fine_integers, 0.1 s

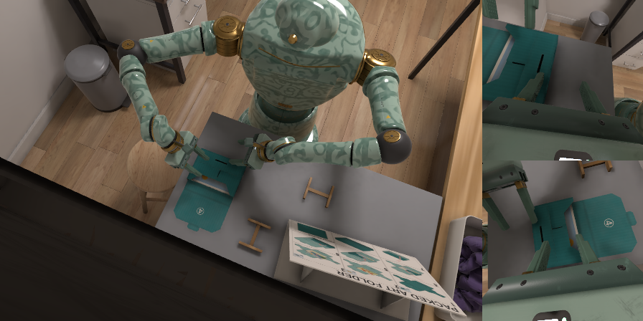R 546 -220 79, 11 61 -78, 99 -12 4, 50. L 454 -122 40, -7 -73 -68, -99 12 -3, 70. Base. Camera 850 -17 1075, -33 -8 -94, -26 97 1
54575,-22044,7901,-19614,-17564,-7206,5039,45392,-12242,4048,16065,-18425,7402,7023,0,0,0

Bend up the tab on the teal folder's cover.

59135,-21451,10337,-19591,-17419,-7022,5039,45315,-12222,3135,16236,-18342,6956,7007,-1,8,0
